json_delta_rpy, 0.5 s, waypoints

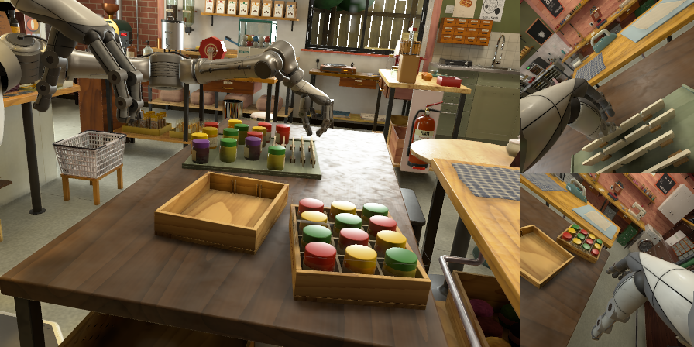R 616 -292 253, 0 0 -100, 100 0 0, 104, tips 9 -10 133, 25 112 135, 6 113 135, -11 113 131. L 856 458 85, 5 1 -100, -99 -13 -5, 10, tips 16 -38 134, 26 -64 135, 6 -64 135, -11 -43 72. Base. Camera 938 -800 365, -17 93 -32, 98 20 6

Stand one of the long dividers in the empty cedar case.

{"right": {"position": {"x": 0.1, "y": 0.2, "z": 0.0}, "thumb": {"thumb_x": 0.0, "thumb_y": 0.1, "thumb_z": 0.0}, "index": {"index_x": 0.0, "index_y": -0.1, "index_z": 0.0}, "ring": {"ring_x": 0.0, "ring_y": -0.1, "ring_z": 0.0}}, "left": {"position": {"x": 2.4, "y": 0.6, "z": -44.5}, "rotation": {"roll": -0.2, "pitch": 2.2, "yaw": -0.1}, "thumb": {"thumb_x": -0.2, "thumb_y": 0.1, "thumb_z": 0.0}, "index": {"index_x": 0.0, "index_y": -0.1, "index_z": 0.0}, "middle": {"middle_x": 0.0, "middle_y": 0.5, "middle_z": 0.5}, "ring": {"ring_x": 0.0, "ring_y": 0.7, "ring_z": -0.5}}}
